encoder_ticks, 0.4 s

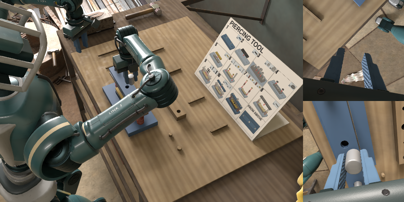R joints 114 19 -107 95 -69 81 -1, 443 -39 187, 1 0 -100, 95 -31 1, 24. L joints 115 51 -98 115 -71 94 -13, 392 201 230, 0 0 -100, -97 -25 0, 31. Torso joints 426. Base. Camera -82 -723 1065, 44 48 -76, 73 -68 -1
3344,2267,836,3130,1269,2964,2034,24,3361,2633,934,3353,1244,3121,1902,31,426,0,0,2048

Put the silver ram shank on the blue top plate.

3341,2241,825,3139,1269,2940,2039,0,3360,2633,933,3354,1244,3120,1903,31,427,0,0,2048
